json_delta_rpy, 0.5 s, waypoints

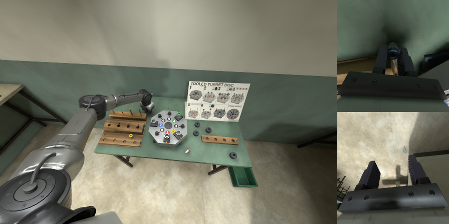R 322 -411 401, 0 0 -100, 62 -79 0, 61. L 536 523 38, 0 0 -100, 21 -98 0, 24. Base. Head 40 54. Camera 216 47 766, 46 38 -80, 64 -77 0

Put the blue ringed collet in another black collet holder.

{"right": {"position": {"x": 0.1, "y": 0.3, "z": 0.0}}, "left": {"position": {"x": -50.8, "y": -97.2, "z": 130.8}, "rotation": {"roll": 0.1, "pitch": -0.2, "yaw": -5.3}, "grip": 0.00}, "head": {"pan": -0.1, "tilt": 0.0}}
